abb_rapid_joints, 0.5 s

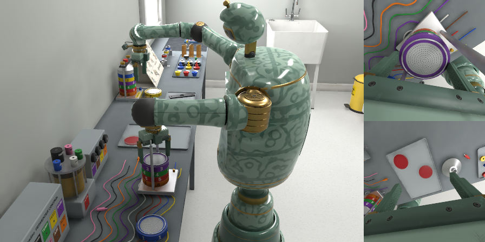R joints 119 52 -119 64 140 -104 49, 548 -456 306, 2 1 -100, -13 -99 -1, 105. L joints 98 11 -113 100 112 -81 57, 402 16 133, -1 2 -100, -81 -58 -1, 105. Torso joints 370. Base. Camera 153 1244 920, 10 -89 -45, -99 -11 -1
T_ROB_R: MoveAbsJ [118.7,52.0,-118.8,64.2,140.3,-104.1,48.6], vmax, fine, tool0;
T_ROB_R: g_MoveTo 105.0;
T_ROB_L: MoveAbsJ [98.4,11.0,-113.4,99.8,112.3,-81.0,57.3], vmax, fine, tool0;
T_ROB_L: g_MoveTo 104.8;
Set_torso [369.8];
Set_base [0.0,0.0,0.0];

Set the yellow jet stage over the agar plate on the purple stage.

T_ROB_L: MoveAbsJ [107.8,12.5,-109.4,103.0,123.8,-86.4,57.8], vmax, fine, tool0;
